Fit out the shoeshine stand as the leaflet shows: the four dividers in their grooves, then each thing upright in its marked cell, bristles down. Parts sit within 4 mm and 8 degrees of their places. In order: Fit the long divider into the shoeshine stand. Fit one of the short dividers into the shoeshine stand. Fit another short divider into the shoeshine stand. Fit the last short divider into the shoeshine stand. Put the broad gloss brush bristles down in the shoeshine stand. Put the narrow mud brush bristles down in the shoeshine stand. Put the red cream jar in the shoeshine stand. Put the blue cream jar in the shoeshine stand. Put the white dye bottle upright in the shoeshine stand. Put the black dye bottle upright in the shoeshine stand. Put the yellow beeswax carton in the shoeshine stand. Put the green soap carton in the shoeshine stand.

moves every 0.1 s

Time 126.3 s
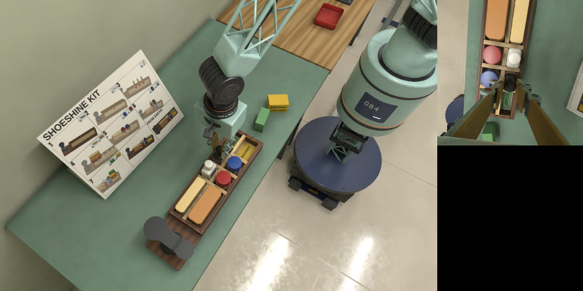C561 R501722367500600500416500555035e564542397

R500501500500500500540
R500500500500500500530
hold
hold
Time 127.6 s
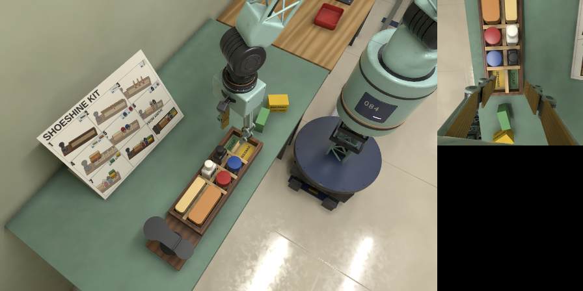C561 R514712381499600499431500572072e575530408

R534501536501519499500
R535503536501519499500
R534504536501519498500
R534505535501519498500
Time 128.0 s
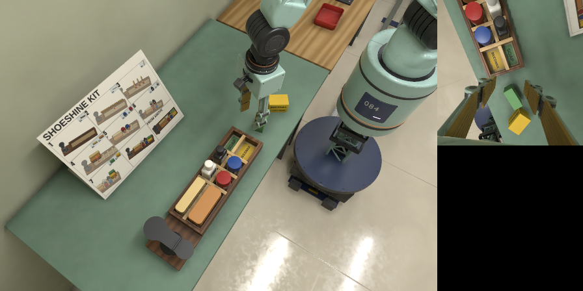C561 R529713397498600499454500589072e581524416

R534506535501518498500
R534507535501518498500
R532509535501519498500
R531511533502518498500
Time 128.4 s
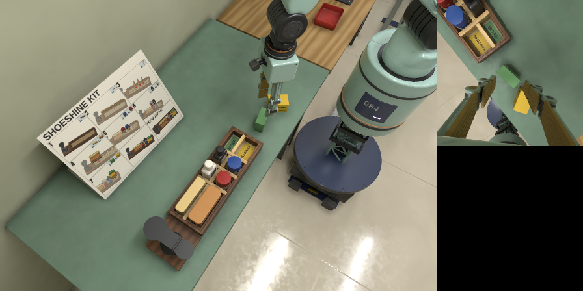C561 R543716412499600498481501598072e583521424

R529513529502515499500
R521514521501510499500
R514514513501505498500
R506509506
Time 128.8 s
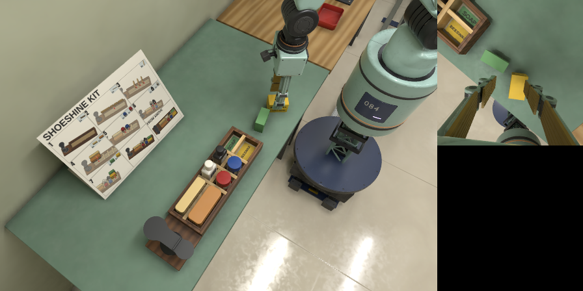C561 R553722422499600499498501600072e579523429

hold
hold
hold
B499500500
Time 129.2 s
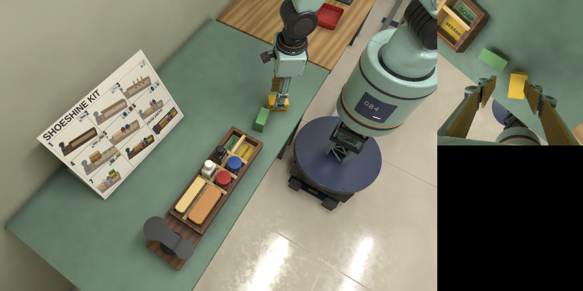C561 R553723422500600500498500600072e578523428

B492500500
B483500500
B478500500
B484500500
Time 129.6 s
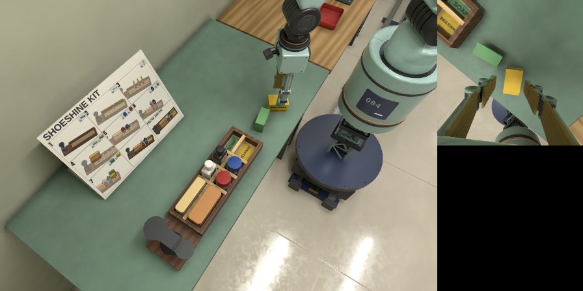C561 R557723427501600500498500600072e582523433

hold
hold
hold
hold
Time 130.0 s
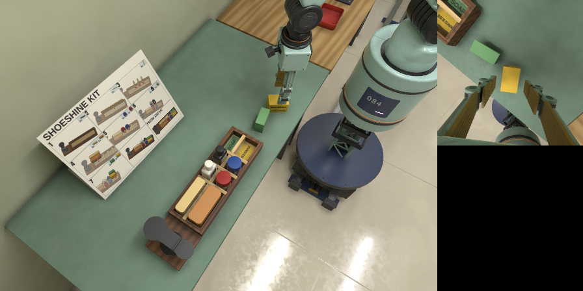C561 R557723429500600500498500600072e582523434

hold
R500507500
R500515500
R500521500
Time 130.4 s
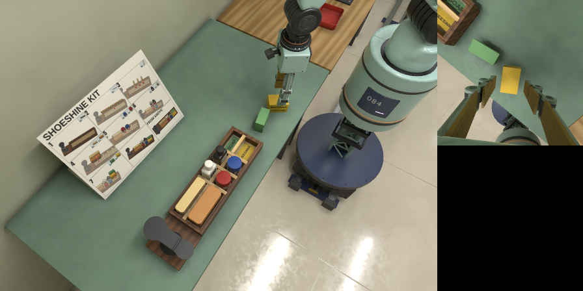C561 R557726429501600500498500600072e579526433

R500522500
R500518500
R500512501
hold
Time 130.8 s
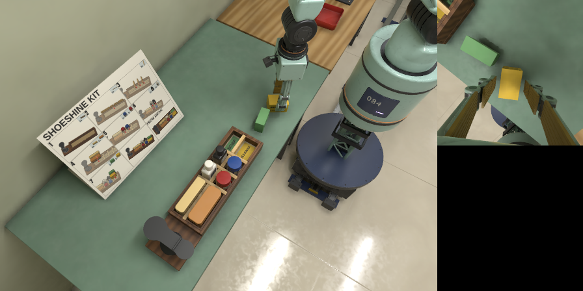C561 R557733429501600500498500600072e571532432

R500501500
hold
hold
R500500500500500500466
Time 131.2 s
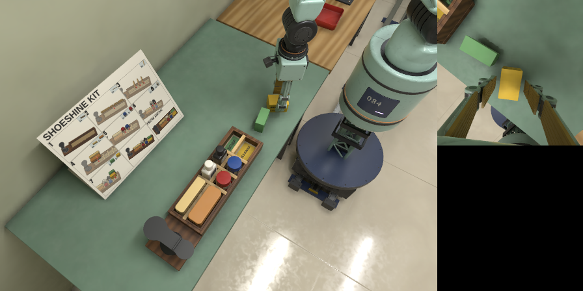C561 R557734429500600500498500600072e570532432

hold
hold
hold
hold
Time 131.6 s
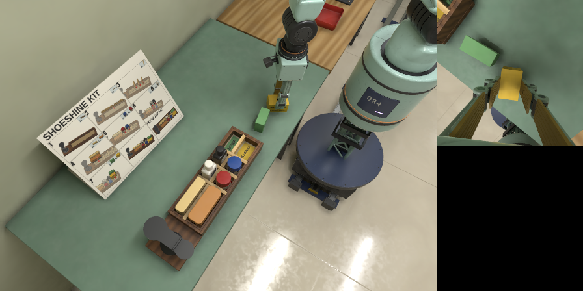C561 R557734429500600500498500600049e570532432

hold
R500498500
R500488500
R500474500
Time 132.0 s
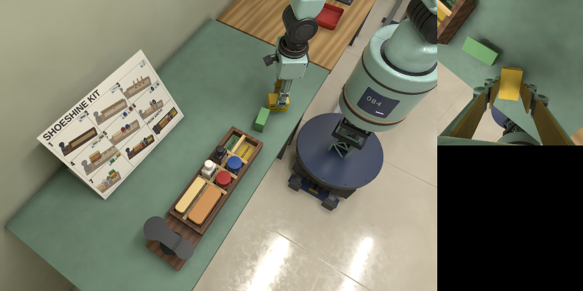C561 R557732429500600500498500600049e573531432

R500460500
R497454497500498500500
R490460486500492500500
R483471474500487499500
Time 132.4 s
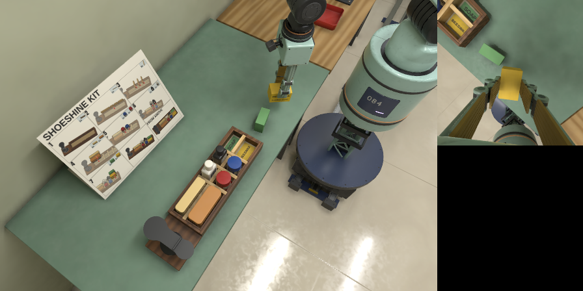C561 R555713425499600500490500600049e591518435

R478482466500483499500
R478489465500482500500
R477494464499482501500
R478497464498482501500
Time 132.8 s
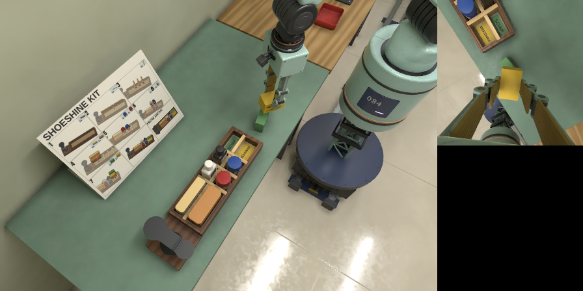C561 R545708410501600502464499593049e594517427

R477500464498482500500
R477502464498482500500
R477503463498482501500
R478505464498482501500
